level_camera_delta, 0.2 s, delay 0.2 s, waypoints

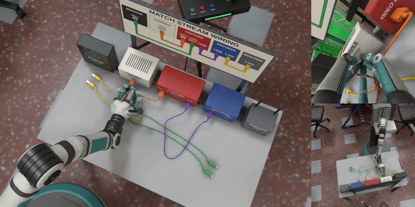R -109 1352 488, 31 23 92, -41 91 -9, 14, tips 0 -15 146, 14 -5 146, 8 12 147, -8 13 146, -15 -5 147. Base. Camera 1403, 0 95 30, 100 0 0

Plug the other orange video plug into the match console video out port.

R501501501500501500499t500500500i500500500m500500500r497493499l507508496 B500499500
